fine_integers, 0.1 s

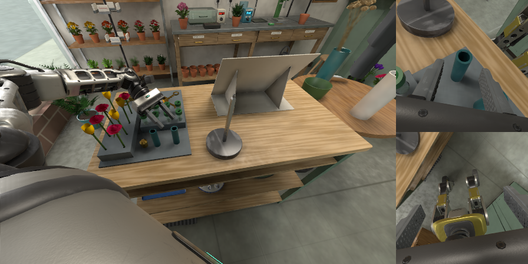R 327 -96 422, 0 0 -100, 0 -100 0, 110. L 390 342 110, -7 -82 -57, -100 9 0, 50. Base. Head 30 48. Camera 108 39 485, 58 33 -74, 50 -87 0
32733,-9628,42242,-31403,16,-9,11000,38964,34211,11012,15550,-17061,8098,4997,0,0,0,5229,8380

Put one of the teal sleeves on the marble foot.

32729,-9621,42241,-31405,14,-8,11000,38733,32808,9613,15556,-17070,8097,4997,-9,-1,0,5225,8380
